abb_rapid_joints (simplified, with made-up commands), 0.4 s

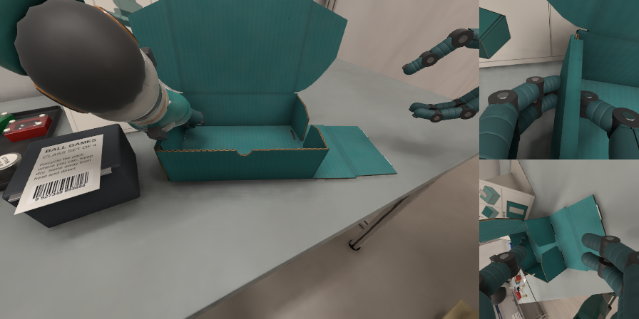R joints 28 65 -20 87 -63 64 -66, 488 -297 114, 27 76 -59, -25 -54 -81, 59, tips 0 -44 146, 12 32 147, -12 32 147. L joints 96 40 -117 113 -154 68 42, 504 122 35, 70 5 -71, 13 -99 5, 3, tips 0 15 144, 12 -5 145, -12 -7 146. Torso joints 486. Base. Head 0 44. Camera 190 0 246, 72 0 -70, 0 -100 0
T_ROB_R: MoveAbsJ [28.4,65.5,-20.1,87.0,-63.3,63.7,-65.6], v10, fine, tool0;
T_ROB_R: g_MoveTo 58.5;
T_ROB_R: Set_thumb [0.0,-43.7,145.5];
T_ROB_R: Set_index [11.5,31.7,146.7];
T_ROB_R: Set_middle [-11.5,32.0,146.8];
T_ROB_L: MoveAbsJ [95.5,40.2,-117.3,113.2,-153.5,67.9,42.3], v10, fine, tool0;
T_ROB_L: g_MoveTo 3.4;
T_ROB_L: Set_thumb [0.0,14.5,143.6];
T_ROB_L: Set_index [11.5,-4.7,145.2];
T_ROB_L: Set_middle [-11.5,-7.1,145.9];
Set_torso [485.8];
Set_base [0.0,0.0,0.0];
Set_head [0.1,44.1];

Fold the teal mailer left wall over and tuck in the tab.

T_ROB_R: MoveAbsJ [25.5,63.4,-16.1,83.1,-64.1,63.0,-83.6], v100, fine, tool0;
T_ROB_R: g_MoveTo 47.0;
T_ROB_R: Set_thumb [0.0,-34.6,145.5];
T_ROB_R: Set_index [11.5,25.7,146.2];
T_ROB_R: Set_middle [-11.5,25.5,146.3];
T_ROB_L: MoveAbsJ [95.9,41.3,-116.8,114.1,-153.6,67.4,42.4], v20, fine, tool0;
T_ROB_L: g_MoveTo 0.0;
T_ROB_L: Set_thumb [0.0,-7.8,132.4];
T_ROB_L: Set_index [11.5,12.8,135.6];
T_ROB_L: Set_middle [-11.5,12.8,134.9];
Set_base [0.0,-0.1,0.0];
Set_head [0.0,44.0];
